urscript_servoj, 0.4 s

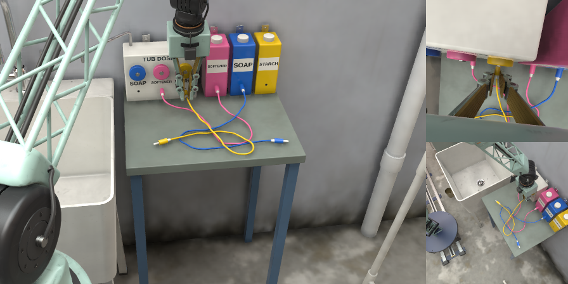R joints -37 56 86 6 31 -30, 768 571 58, 7 12 -99, 87 -49 0, 13. Torso joints 204. Base. Camera -36 -528 926, 51 60 -62, 78 -62 4
servoj([-0.6378, 0.9817, 1.4966, 0.1133, 0.5402, -0.5164])
rq_move(236)
set_torso([0.204])
set_base([0.000, 0.000, 0.0000])

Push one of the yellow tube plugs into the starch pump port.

servoj([-0.6411, 0.9895, 1.4758, 0.1112, 0.5496, -0.5103])
rq_move(255)
